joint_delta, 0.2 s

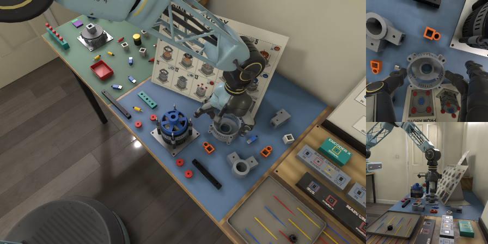R joints 25 55 -7 80 7 46 -124, 745 -391 54, -1 -1 -100, 1 100 -1, 89, tips 0 -60 176, 30 99 175, 0 52 178, -30 103 173. Torso joints 535. Camera 331 -525 746, 41 31 -86, 58 -82 -2

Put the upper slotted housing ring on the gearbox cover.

R494503492500509498495485t500517499i500501500m500473496r500500500
